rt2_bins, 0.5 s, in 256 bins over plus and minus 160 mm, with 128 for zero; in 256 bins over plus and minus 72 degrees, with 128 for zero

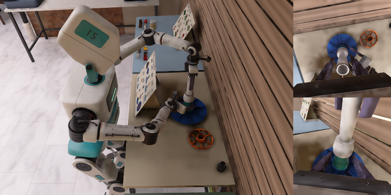R 549 258 90, 51 68 -53, 80 -60 0, 85. L 554 270 248, 0 0 -100, 9 -100 0, 64. Base. Camera 446 -817 1212, -11 70 -71, 99 11 -5

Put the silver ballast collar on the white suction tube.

0 121 45 139 125 131 115 86 87 96 133 129 125 139 128 128 128 128
